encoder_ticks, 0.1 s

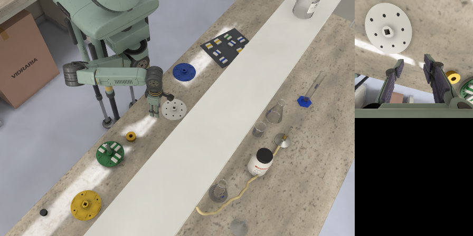R joints 92 112 -62 130 -56 96 12, 520 -97 975, 1 -1 -100, 56 -83 2, 48. Torso joints 596. Base. Camera 1176 -557 2219, -38 35 -86, 65 76 2
3092,3323,1347,3525,1412,3138,2179,48,596,0,0,2048

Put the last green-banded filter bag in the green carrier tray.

3005,3319,1381,3565,1445,3136,2245,48,596,0,0,2048
